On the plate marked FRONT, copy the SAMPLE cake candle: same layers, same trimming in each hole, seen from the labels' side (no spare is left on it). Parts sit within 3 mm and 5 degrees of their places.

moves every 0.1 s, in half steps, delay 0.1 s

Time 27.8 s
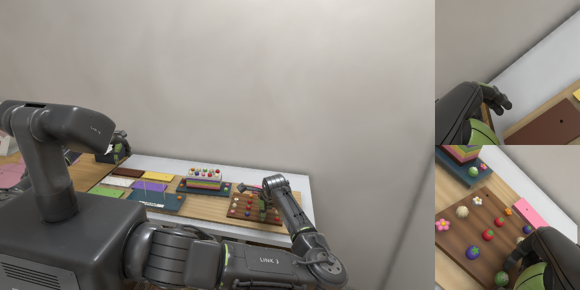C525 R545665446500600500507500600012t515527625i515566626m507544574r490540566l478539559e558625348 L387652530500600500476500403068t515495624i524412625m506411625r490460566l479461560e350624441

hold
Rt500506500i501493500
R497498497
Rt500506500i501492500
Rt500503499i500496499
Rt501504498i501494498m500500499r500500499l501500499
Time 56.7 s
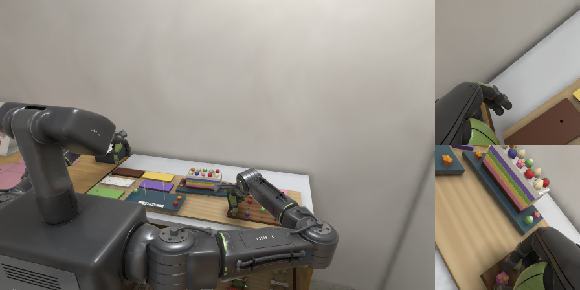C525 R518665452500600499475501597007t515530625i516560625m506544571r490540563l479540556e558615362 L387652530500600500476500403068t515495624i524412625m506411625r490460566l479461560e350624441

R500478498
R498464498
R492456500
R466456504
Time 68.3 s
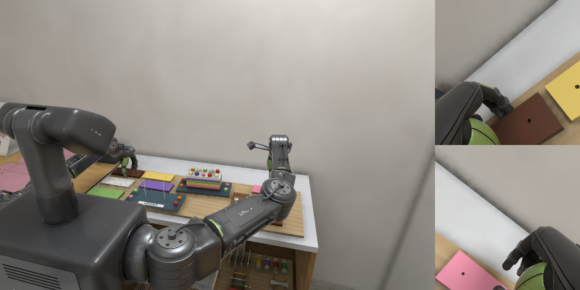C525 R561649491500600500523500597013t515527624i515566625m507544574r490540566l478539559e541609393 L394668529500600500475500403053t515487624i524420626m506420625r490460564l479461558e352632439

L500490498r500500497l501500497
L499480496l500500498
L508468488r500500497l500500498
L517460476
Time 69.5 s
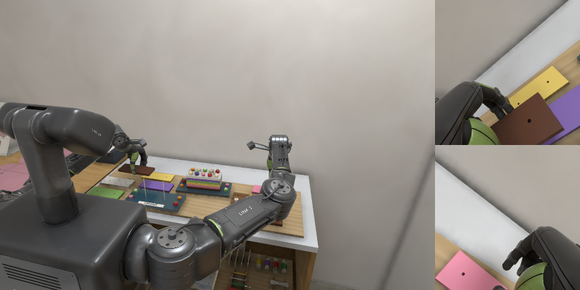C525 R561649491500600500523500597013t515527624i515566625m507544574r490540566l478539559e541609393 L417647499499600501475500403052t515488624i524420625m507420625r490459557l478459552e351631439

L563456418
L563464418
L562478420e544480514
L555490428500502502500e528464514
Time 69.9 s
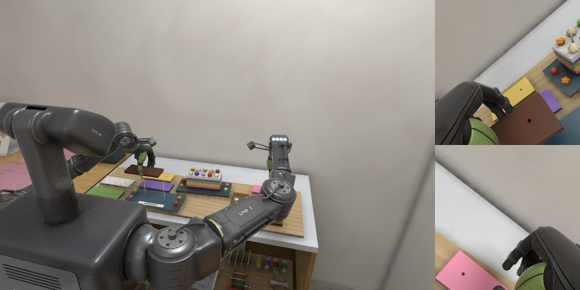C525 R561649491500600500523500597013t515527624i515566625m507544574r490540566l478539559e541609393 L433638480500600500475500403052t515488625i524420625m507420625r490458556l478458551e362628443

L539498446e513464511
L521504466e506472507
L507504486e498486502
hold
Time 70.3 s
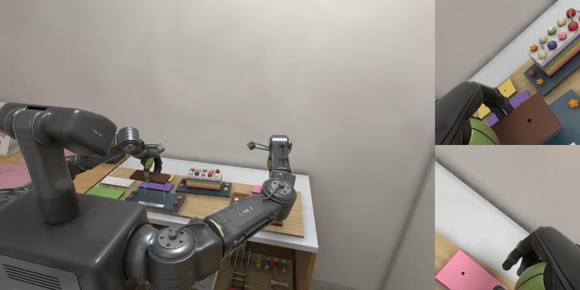C525 R561649491500600500523500597013t515527624i515566625m507544574r490540566l478539559e541609393 L439639472499600501475501403052t515488625i524420625m507420625r490458556l478458551e364622444

hold
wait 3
L497498497
hold
hold
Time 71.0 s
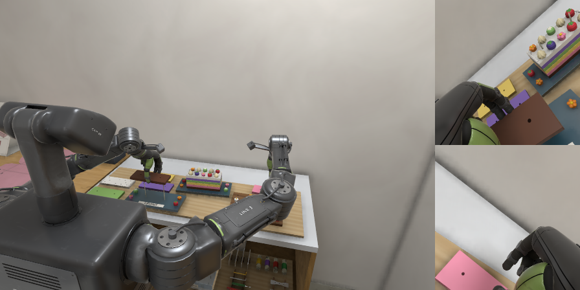C525 R561649491500600500523500597013t515527624i515566625m507544574r490540566l478539559e541608393 L439639471499600500474500403052t515488625i524420625m507420625r490458556l478458551e363622444

hold
L503500505500498498500
L509502510499498496500
L508500508
hold
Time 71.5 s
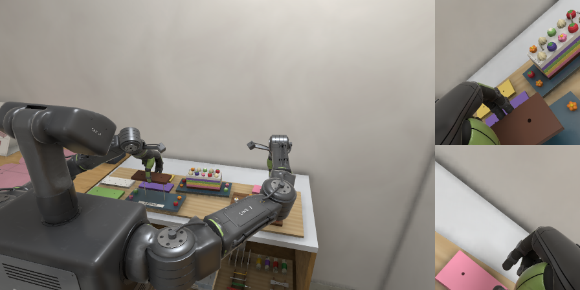C525 R561649491500600500523500597013t515527624i515566625m507544574r490540566l478539559e541608393 L440639473500600500475500403052t515488625i524420625m507420625r490458556l478458551e364622444

L498496498
hold
hold
hold
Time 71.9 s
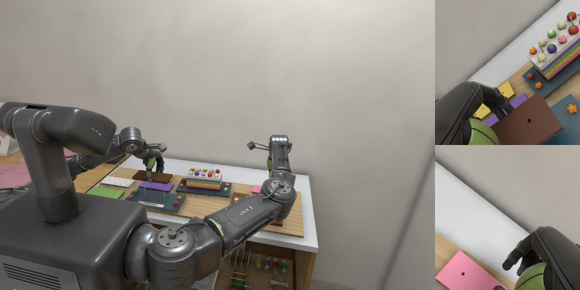C525 R561649491500600500523500597013t515527624i515566625m507544574r490540566l478539559e541608393 L441639473500600500475500403052t515488625i524420625m507420625r490458556l478458551e364622444

L497500497
L497502497
L498504498
L498506498
L498506498
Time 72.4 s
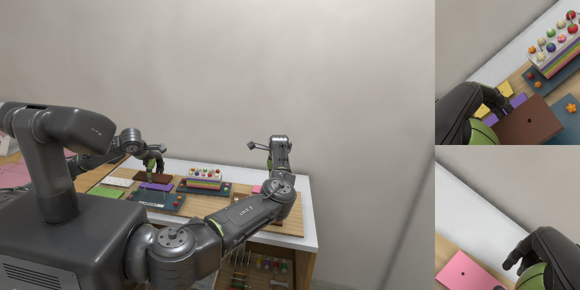C525 R561649491500600500523500597013t515527624i515566625m507544574r490540566l478539559e541608393 L441640473500600500475500403052t515488625i524420625m507420625r490458556l478458551e364623444

L498504498
L498504498
L498504498
L498504498
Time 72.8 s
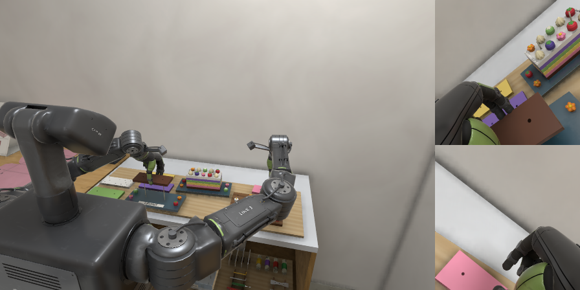C525 R561649491500600500523500597013t515527624i515566625m507544574r490540566l478539559e541608393 L441642473500600500475500403052t515488625i524420625m507420625r490458556l478458551e364624444

hold
hold
hold
L498516498
L498538498
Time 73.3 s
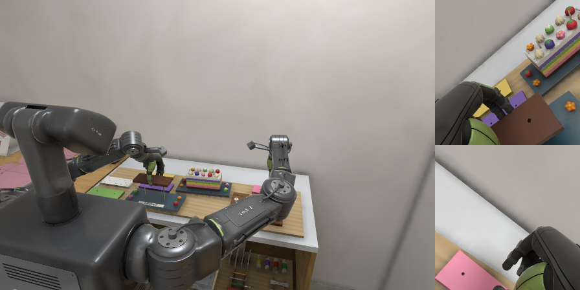C525 R561649491500600500523500597013t515527624i515566625m507544574r490540566l478539559e541608393 L441643473501600500475500403052t515488625i524420625m507420625r490458556l478458551e364625444

L498554498
L498558498
L498558498
L498552498
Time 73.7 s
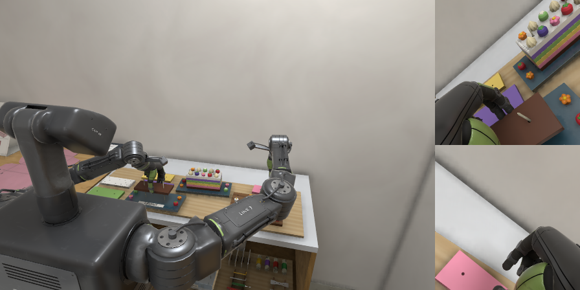C525 R561649491500600500523500597013t515527624i515566625m507544574r490540566l478539559e541608393 L441654473500600500475500403052t515488625i524420625m507420625r490458556l478458551e362630442

L498540498
L498526498t501479497i498511499m500510498r500499500
L498512498t500493500i499504500m500503500
Lt500501500i500499500m500499500r500501500
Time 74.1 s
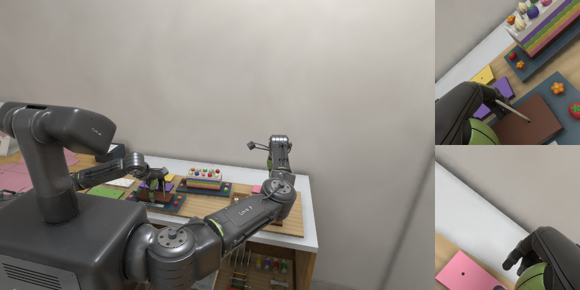C525 R561649491500600500523500597013t515527624i515566625m507544574r490540566l478539559e541608393 L441664473500600500475500403053t515488625i524420626m507420625r490458556l478458551e361636440

L498498498t500503500i501497500m500497500r500501500
Lt500504500i501495500m500495500
Lt500507500i500491500m500491500r500501504l501502502
Lt500505500i500494500m500494500l501503504
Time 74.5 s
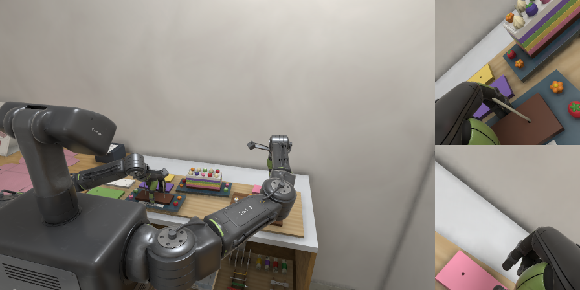C525 R561649491500600500523500597013t515527624i515566625m507544574r490540566l478539559e541608393 L441664473500600500475500403061t515492625i524416626m507416626r490458556l478458551e361636440

Lr500501508l500502504
Ri500501500 Lt500500499l500501503
Rt499496501i500506501m499500504 Lt500499500
Rt499484503i501518503m499504522 Lr500500502l501500502
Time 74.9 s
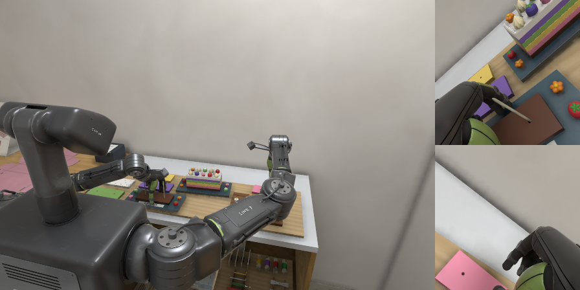C525 R561649491500600500523500597013t515527624i515566625m507544574r490540566l478539559e541608393 L441664473500600500475500403069t515495624i524411626m507411626r490460564l478461555e361636440

Rt499471501i504530501m498526543
Rt500467498i507532498m498551545 Lr500500501
Rt501475497i506522496m499551529 Lr500500501l500500502
Ri505511497m503540509
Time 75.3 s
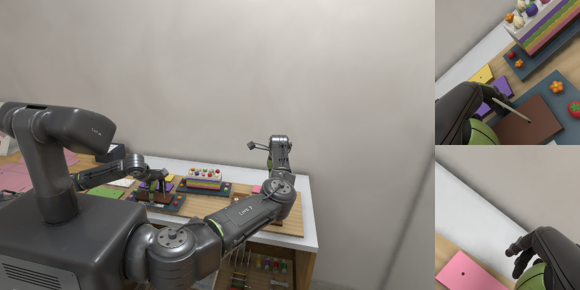C525 R561649491500600500523500597063t514502626i519595627m504565616r490540566l478539559e541608393 L441664473500600500475500403068t515495625i524411626m507411626r490460565l479461557e361635440

Rm502520500 Ll500500502
Rm502509499
R496500499t500505501i501493501m500494499 L498494498
R490512502500504500500t500516501i500484501m500488500 L498478498
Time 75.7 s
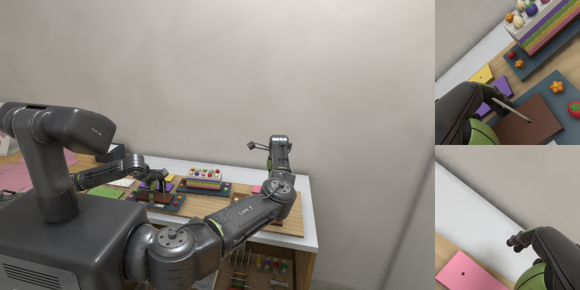C525 R561649491500600500523500597096t515488623i524605624m506606625r490540566l478539559e541608393 L441664473500600500475500403068t515495625i524411626m507411626r490460566l478461559e361635440

R485528506500508500500m500488500 L496456501e500476510
R478548511500512500500t500503500i500499500m500499500 L492436510e501462514
R474558514500514500500t500503500i500499500m500496500r500500499l501500499 L483422524
R480546511502510500500t500503500i500498500m500499500r500500501l501500500 L471418546
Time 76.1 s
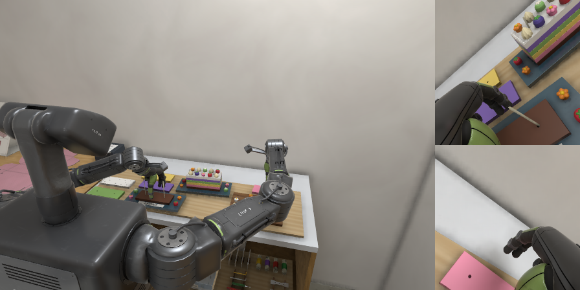C525 R558655493500600500529500596075t515502624i524591625m506594625r490540566l478539559e540611395 L440655474500600500475500403068t515495625i524411626m507411626r490460566l478461559e361631442

R488530503502506500500t500508500i500495500m500497500r500500499l500500499 L463428562
R494512499r500500498l500500499 L458452569
Rt500501500m500498500r500501500l500500501 L457480571
Rt500498500m500496500r500500501 L452508579
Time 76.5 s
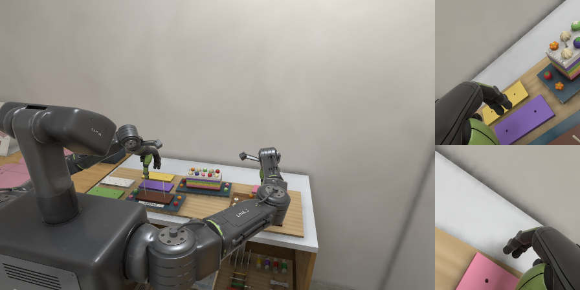C525 R556663494500600501534499594069t515507624i524589625m506593625r490540565l479539558e539615396 L433641487500600500475500403068t515495625i524411626m507411626r490460566l478461559e359622444

L450528585
L449536590
L449536590
L451534583502498498500
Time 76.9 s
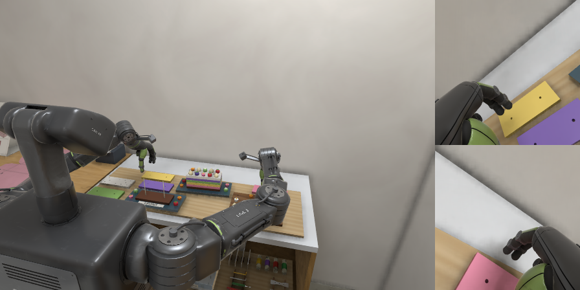C525 R556663495500600501534499594069t515505624i524589625m506589625r490540566l479539560e539615396 L423646506500600499475499403068t515495625i524411626m507411626r490460566l478461559e356623443

L457530573e511496504
R499498496 L469522552
L482512531
L493504514
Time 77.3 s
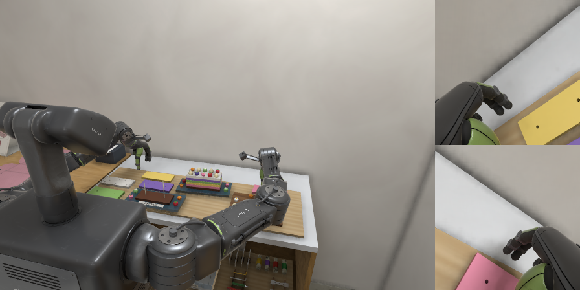C525 R556663495500600501534499594069t515505624i524589625m506589625r490540566l479539560e539615396 L414653523501600499476499403068t515495625i524411626m507411626r490460566l478461559e358622443

hold
hold
hold
R498500492500502500500
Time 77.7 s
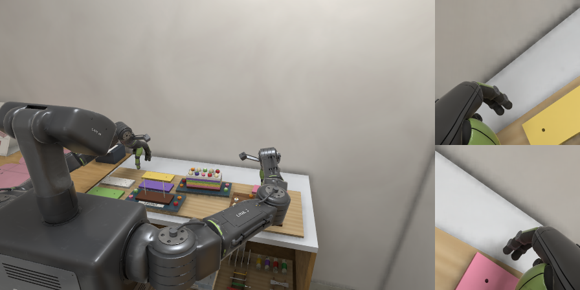C525 R556663494500600501534499594069t515505624i524589625m506589625r490540566l479539560e539615395 L413653524501600500476500403068t515495625i524411626m507411626r490460566l478461559e359622444

R499504488
R500510490
R499512496
R496508499
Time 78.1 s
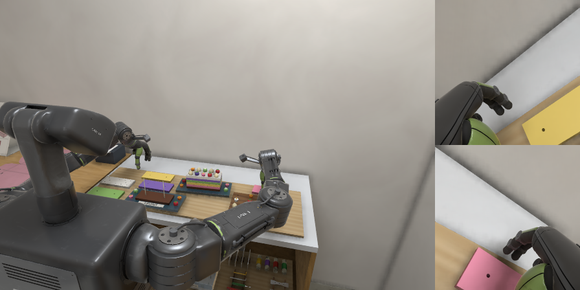C525 R556666493500600501534500594069t515505624i524589625m506589625r490540566l479539560e540616394 L413653524501600500476500403068t515495625i524411626m507411626r490460566l478461559e359622443

R496504499t500506500i500495500m500494500
Rt500512500i500488500m500488500
R499500496t500507500m500488500
Rt500496500i500488500m500488500
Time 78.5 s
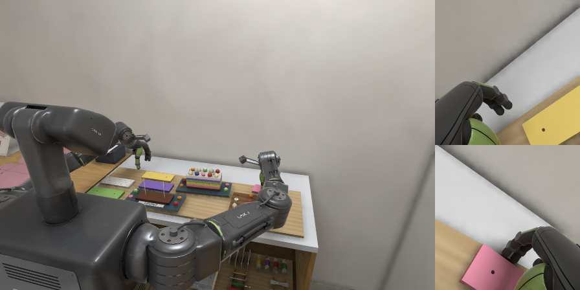C525 R556667493500600501534500594055t515511625i524582626m506581625r490540566l479539560e540616394 L413653524501600500476500403068t515495625i524411626m507411626r490460566l478461559e359622443

Rt500505500i500499500m500499500
Rt501518498i499497499m500497498r500500498l500500498
Rt502532495i499496499m500496498r500500497l501500497
R498496498t502529495i499491498m500491497
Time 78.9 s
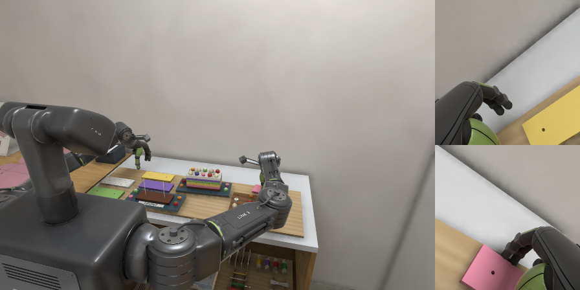C525 R556667493500600500534500594053t516513624i524581625m506580625r490540564l479539558e540616394 L413653524501600500476500403068t515495625i524411626m507411626r490460566l478461559e359622443

R498488498t501527495i499485498m500486497r500500497l501501497
R496478499m500484497r500500497
R491468498l500500498
R478458495r500500497l500500498
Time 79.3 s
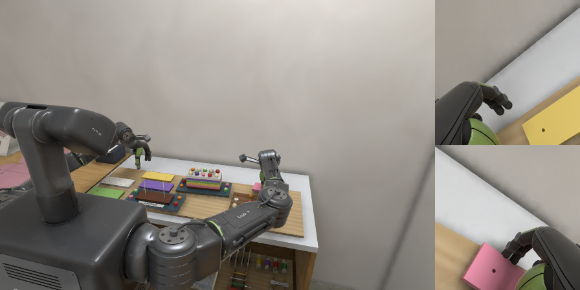C525 R555663493500600501534499594052t515513624i524580625m506580625r490540561l479540555e540615394 L414654524501600500476500403068t515495625i524411626m507411626r490460566l478461559e359622444

R452448488500500498500e508472498
R427440486500498498500t502527495m499486496r500501497l500501498
R414436483
R410436484500498500500
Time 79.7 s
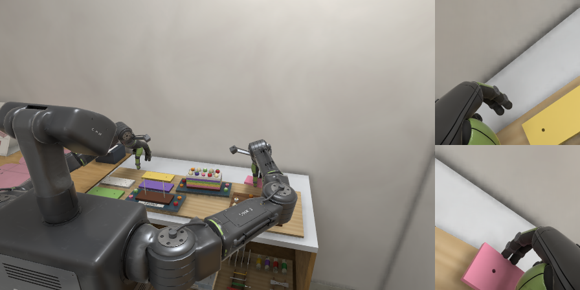C525 R544654491501600500534499594052t515513624i524580625m506580625r490540558l479540553e542611392 L414653524501600500476500403068t515495625i524411626m507411626r490460566l478461559e359622443

R410438484498498498500r499501498l500501498
R410440484498496498500
R406446483e483472516
R404456483500498500500r500502499e480470519
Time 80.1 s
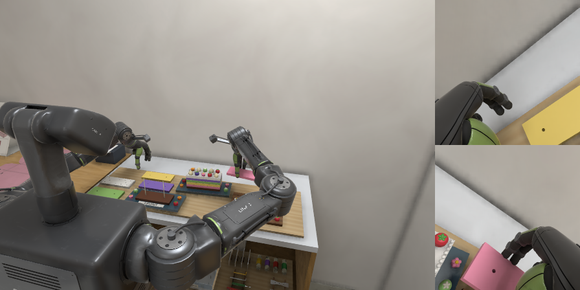C525 R522640488502600500532500595052t516513624i524580625m506580625r490541556l478541551e541604394 L413654524501600500476500403068t515495625i524411626m507411626r490460566l478461559e359622444

R399474482500498500500
R395486481500496500500
R395496479498496498500
R395496479
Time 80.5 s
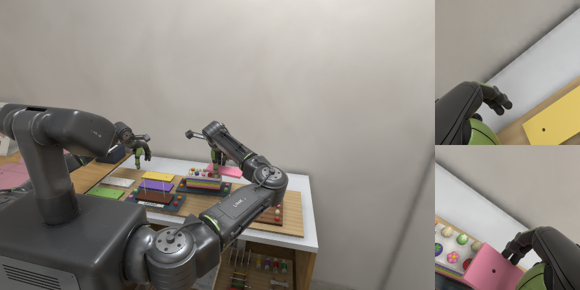C525 R502637485502600500530500595052t516513624i524580625m506580625r490543556l478541551e537601398 L413653524501600500476500403068t515495625i524411626m507411626r490460566l478461559e359622444

R393496479500496500500
R393496479500496500500
R395496479e445488537
R395496479500496500500e441484536
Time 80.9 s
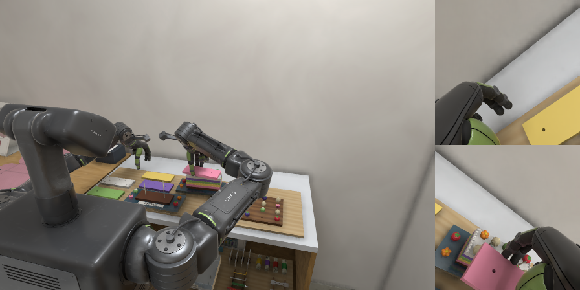C525 R476636481503600499528500596052t516513624i524580625m506580625r490543556l478541551e525599407 L413654524501600500476500403068t515495625i524411626m507411626r490460566l478461559e359622444

R395498479498496498500
R395500479
R395496479500498500500
R397496478500496500500
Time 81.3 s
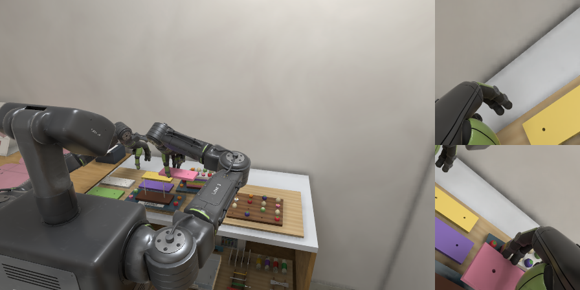C525 R453636477504600499526500597052t516513624i524580625m506580625r490543556l478541551e510598415 L413654524501600500476500403068t515495625i524411626m507411626r490460566l478461559e359622444

R403498479
R416500482500498500500e434490515
R445506486e451496511
R472510492500498500500
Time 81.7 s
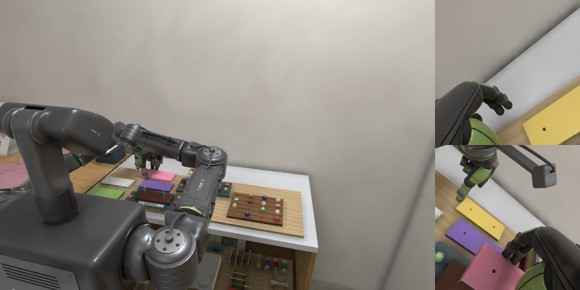C525 R436637475504600498524500597052t516513624i524580625m506580625r490543556l478541551e498597418 L413653524501600500476500403068t515495625i524411626m507411626r490460566l478461559e359622444

R491508496
hold
hold
hold
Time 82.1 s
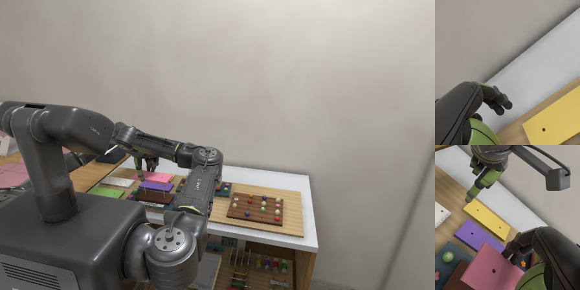C525 R433638474504600498524501597052t516513624i524580625m506580625r490543556l478541551e495597419 L413654524501600500476500403068t515495625i524411626m507411626r490460566l478461559e359622444

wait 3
R503498497
R503498497
hold
hold
R502498500500498500500
R502498502502494500500
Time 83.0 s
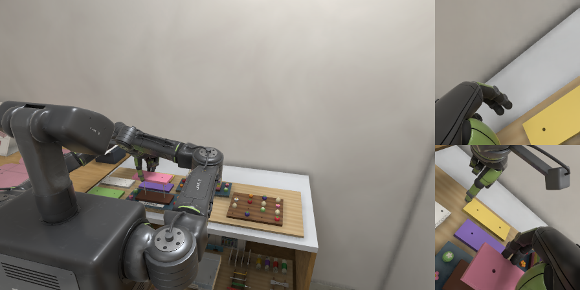C525 R434639474504600498524501597052t516513624i524580625m506580625r490543556l478541551e495598419 L413654524501600500476500403068t515495625i524411626m507411626r490460566l478461559e359622443

R502500502502494500500
R502504500500496500500
R502506498
R502506498
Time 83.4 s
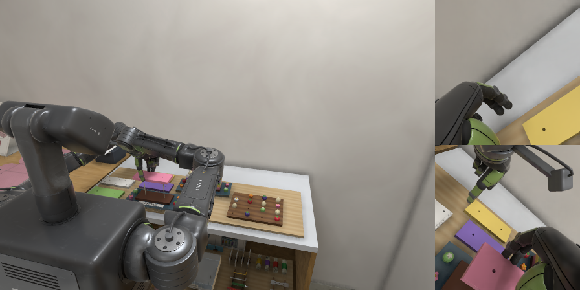C525 R434639475505600499520500598052t516513624i524580625m506580625r490543556l478541551e496598419 L413654524501600500476500403068t515495625i524411626m507411626r490460566l478461559e359622443

R502504498
R502504498
R502506498
R503506495
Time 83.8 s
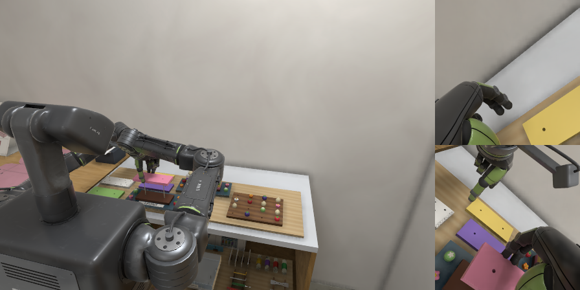C525 R434641475505600499520500598052t516513624i524580625m506580625r490543556l478541551e496599419 L413654524501600500476500403068t515495625i524411626m507411626r490460566l478461559e359622443

R503504495
R502500498
hold
hold
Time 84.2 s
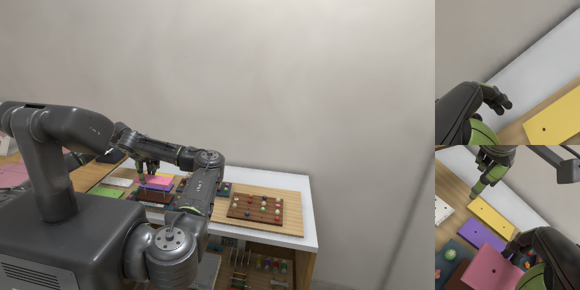C525 R434643475505600499520500598052t516513624i524580625m506580625r490543556l478541551e496600419 L413654524501600500476500403068t515495625i524411626m507411626r490460566l478461559e359622443

hold
R502514498
R502532498
R502544498
R502550498
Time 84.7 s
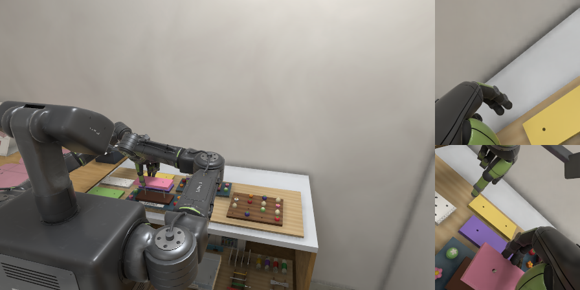C525 R434647475505600499520500598052t516513624i524580625m506580625r490543556l478541551e496604419 L413654524501600500476500403068t515495625i524411626m507411626r490460566l478461559e359622443

R502552498e500524502
R502546498
R502532498
R502518498t500521497i499490499m500489498
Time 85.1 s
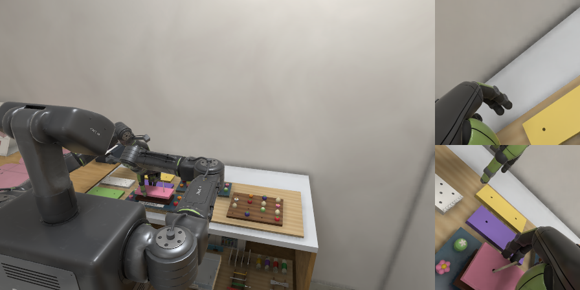C525 R434658475505600499520501598052t516513624i524580625m506580625r490543556l478541551e496608419 L413654524501600500476500403068t515495625i524411626m507411626r490460566l478461559e359622444

R502508498t500507500i500496500m500496500
R502502498t500499500i500501500m500501500
Rt500497500i500503500m500503500
Rt500496500i500505500m500505500
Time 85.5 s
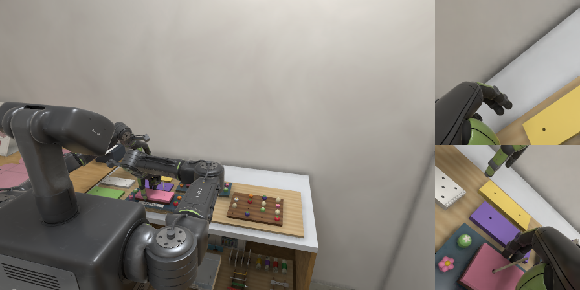C525 R434661475505600499520500598054t515511625i524581625m506580626r490543556l478541551e496609419 L413653524501600500476500403068t515495625i524411626m507411626r490460566l478461559e359622444

Rt500492500i500510500m500509500r500498504l500500503
Rt500494500i500506500m500506500r500499504l500499503
Rt500497500i500503500r500498507l501498506
R502492498i500499500r500500504l500499504
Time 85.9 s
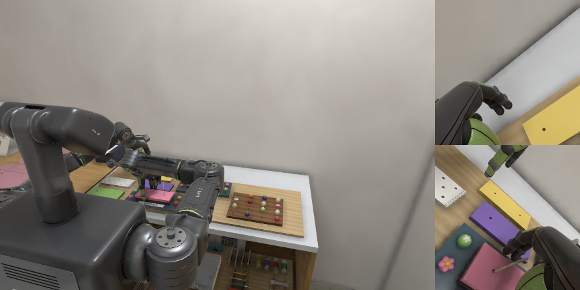C525 R434661475505600499520500598069t515504625i524590625m506588626r490542559l478541553e496609419 L413654524501600500476500403068t515495625i524411626m507411626r490460566l478461559e359622444

R503476495t500501500r500500504l500500503
R511458495r500500502l500500502 L507502496
R536446494r500500502 L529512493
R562444492 L553524490
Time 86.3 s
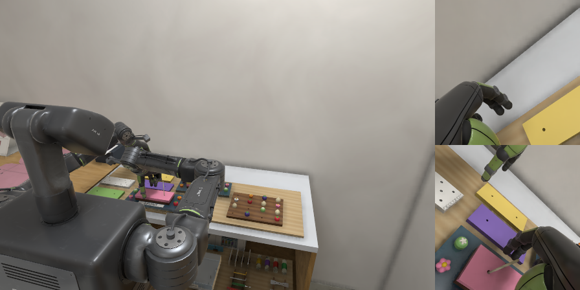C525 R435655475505600499520500598069t515504625i524589625m506589626r490541564l478540558e499606419 L414654524501600500476500403068t515495625i524411626m507411626r490460566l478461559e360623444

R586462489500502502500r500499501l501500501e573482479 L579536488
R599480486r500499501e584492471 L588540488
R604494487500502502500e590496461 L570530490
R603500485r500500501l500499501 L539520491
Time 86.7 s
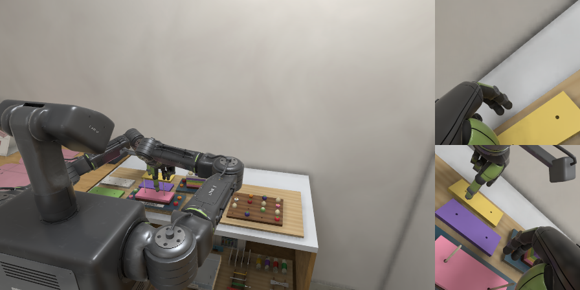C525 R454648472504600499521500598069t515504625i524589625m506589626r490540565l479540559e518603412 L431663522501600500476500403068t515495625i524411626m507411626r490460566l478461559e372626444

R601496485 L513502495500500500500
R601498485500502500500
R606500486500502502500
R604500487e572506436 L500498498
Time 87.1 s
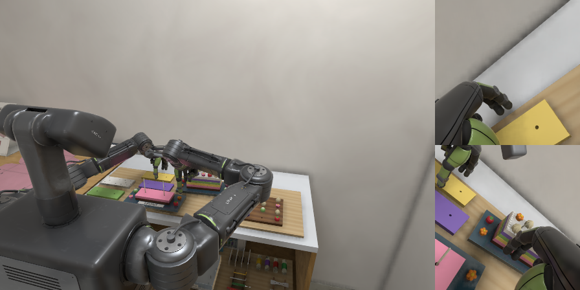C525 R476648469502600499522500598069t515504625i524589625m506589626r490540566l479539560e535605400 L434664521500600499476500403068t515495625i524411626m507411626r490460566l478461559e373626444

R604500487500502500500e560500439
R604500487500502500500e557500434
R603502485
R599498486500502502500
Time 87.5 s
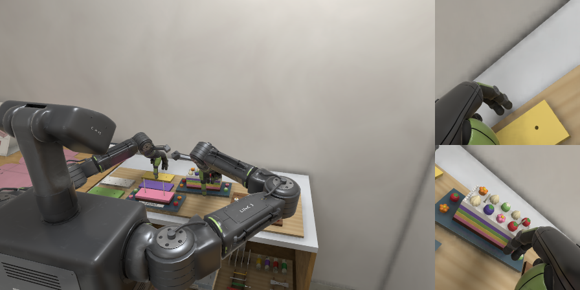C525 R497649466501600499523500597069t515504625i524589625m506589626r490540566l479539560e545605389 L434664521500600499476499403068t515495625i524411626m507411626r490460566l478461559e373626444

R591496487
R577500488
R554500492
R530498495
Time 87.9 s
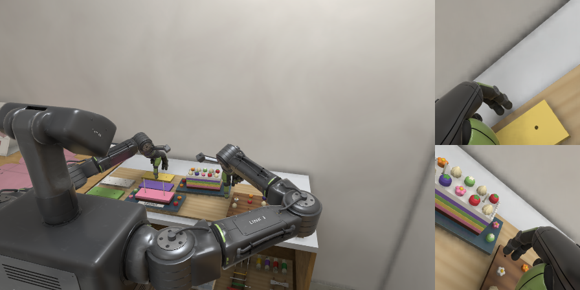C525 R516649463500600500524500597069t515504625i524589625m506589626r490540566l479539560e553607376 L434664521500600499476500403068t515495625i524411626m507411626r490460566l478461559e373626444

R510496498
R500496498
hold
hold
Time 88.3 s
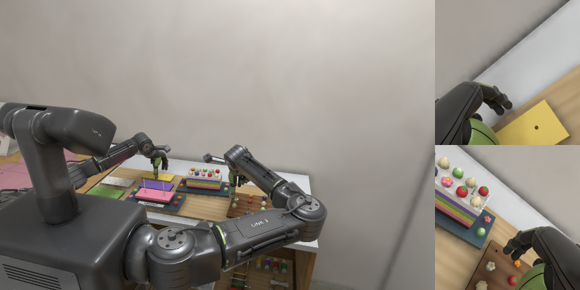C525 R521649462500600500524500597069t515504625i524589625m506589626r490540566l479539560e554607373 L434664521500600499476500403068t515495625i524411626m507411626r490460566l478461559e373626444

hold
hold
R496498499
R494498499
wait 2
L498504498502500502500
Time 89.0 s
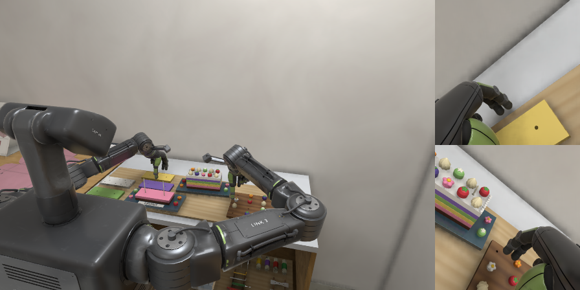C525 R520649463500600500524500597069t515504625i524589625m506589626r490540566l479539560e554607374 L434664521500600499476500403068t515495625i524411626m507411626r490460566l478461559e373626444

L498510500
L498512500
L498510498
L498506498
